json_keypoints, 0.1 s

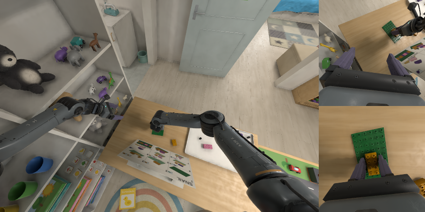R 512 -87 30, 30 -13 -95, -41 -91 0, 39. L 613 173 235, 13 -54 -83, -96 -29 4, 94. Base. Camera 224 -17 888, 48 -13 -87, -26 -97 0
{"right": {"points": [476.8, -70.6, 143.6, 524.1, -59.9, 30.0, 500.3, -113.4, 30.1]}, "left": {"points": [596.4, 238.0, 334.2, 558.1, 156.1, 236.8, 667.1, 189.3, 232.7]}, "base": [0.0, 0.0, 0.000]}

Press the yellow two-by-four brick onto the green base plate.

{"right": {"points": [477.2, -70.4, 144.2, 524.7, -58.7, 30.6, 500.2, -114.0, 30.7]}, "left": {"points": [596.4, 238.0, 334.0, 558.1, 156.1, 236.7, 667.0, 189.4, 232.6]}}
